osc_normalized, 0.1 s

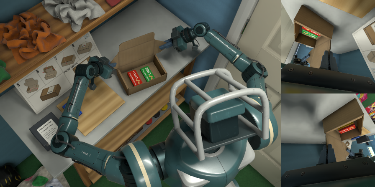R 606 -145 134, 31 73 -62, -92 38 -1, 2. L 595 109 139, 36 -68 -64, 88 47 1, 2. Base. Camera -180 341 1360, 42 -21 -88, -39 -92 3

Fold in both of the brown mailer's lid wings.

[-0.023, 0.012, 0.000, 0.003, 0.005, -0.143, 1.00, -0.018, -0.015, 0.000, -0.002, 0.001, 0.141, 1.00, 0.000, 0.000, 0.000]
